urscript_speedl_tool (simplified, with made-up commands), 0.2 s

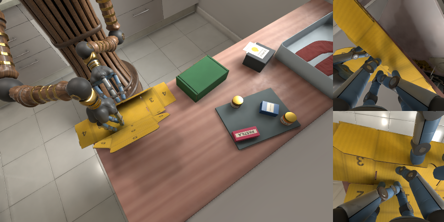R -321 765 347, 9 100 -2, 99 -10 -11, 0, tips 0 26 161, 35 5 188, -1 35 190, -32 5 190. L -315 736 465, 49 52 -70, -30 86 43, 0, tips 0 -27 161, 31 -10 189, -1 -35 190, -31 -4 189. Base. Camera 1575, -7 89 46, 100 8 0

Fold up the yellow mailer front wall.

right: speedl(in_tool([0.000, 0.000, 0.000, 0.00, 0.00, 0.00]), a=5)
right: rq_move(255)
right: set_thumb([0.000, 0.000, 0.000])
right: set_index([0.000, 0.000, 0.000])
right: set_middle([0.000, 0.000, 0.000])
right: set_ring([-0.008, -0.003, 0.001])
left: speedl(in_tool([-0.001, -0.002, -0.008, -0.03, 0.01, -0.01]), a=5)
left: rq_move(255)
left: set_thumb([0.000, 0.000, 0.000])
left: set_index([0.000, 0.000, 0.000])
left: set_middle([0.000, 0.000, 0.000])
left: set_ring([0.000, 0.000, 0.000])
set_base([0.000, 0.000, 0.00])
